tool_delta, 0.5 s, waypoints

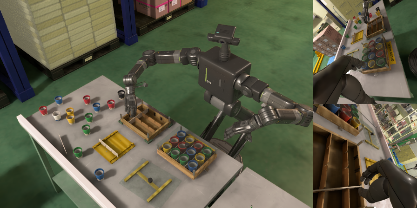R -206 1333 1405, -17 98 -12, 22 -8 -97, 13, tips 15 33 124, 23 61 125, 6 61 125, -10 40 66, -21 39 60. L 369 1147 1018, 0 100 0, 94 0 -34, 96, tips 15 12 123, 21 -106 124, 4 -106 125, -13 -107 122, -28 -104 102. Base. Camera 2265, -3 66 75, 100 4 0

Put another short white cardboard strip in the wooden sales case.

R450533506512496569499t500500500i500500500m500500500r500500500l500500500 L500500500 B500500500
